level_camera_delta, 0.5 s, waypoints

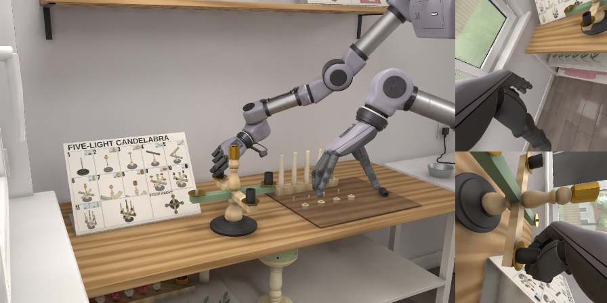R -41 467 1470, -70 70 13, -25 -8 -96, 3, tips 11 35 123, 21 56 125, 5 51 121, -12 43 55, -28 40 51. L 253 315 890, 14 98 -18, 98 -16 -11, 96, tips 15 12 123, 26 -105 124, 5 -106 125, -16 -106 122, -40 -102 103. Base. Camera 618, 0 26 97, 100 0 0

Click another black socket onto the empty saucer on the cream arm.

R502502496500500500533t505484502i502522500m500518504r500499507l500499504 L500500499 B500500500
